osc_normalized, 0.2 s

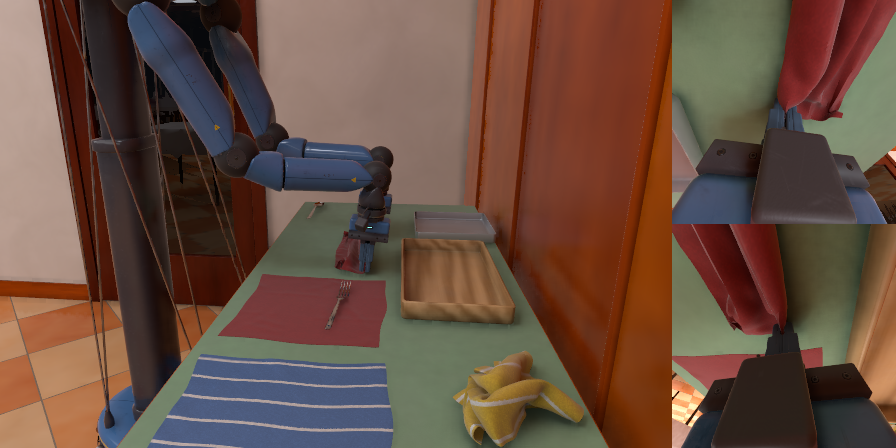R 507 -62 20, -10 0 -99, 99 1 -10, 4. L 503 196 19, -10 0 -99, -99 -1 10, 6. Base. Camera 597 -1183 468, -14 95 -29, 99 14 -1

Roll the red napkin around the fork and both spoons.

[0.003, 0.001, -0.001, -0.004, 0.013, 0.001, 0.60, 0.000, 0.000, 0.000, -0.001, 0.004, -0.001, 0.44, 0.000, 0.000, 0.000]
